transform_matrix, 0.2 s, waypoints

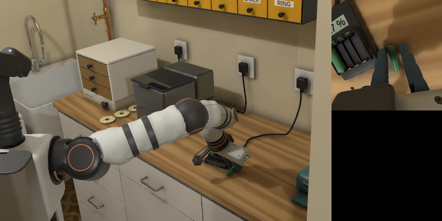R 441 -516 25, 33 -33 -89, -71 -70 0, 24. Camera -808 -490 809, 90 12 -42, 9 -99 -9
matrix: 0.624 -0.710 0.326 0.441 -0.629 -0.704 -0.329 -0.516 0.463 0.000 -0.886 0.025; gripper: 0.024

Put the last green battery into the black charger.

matrix: 0.623 -0.710 0.327 0.443 -0.629 -0.704 -0.331 -0.518 0.465 0.000 -0.885 0.018
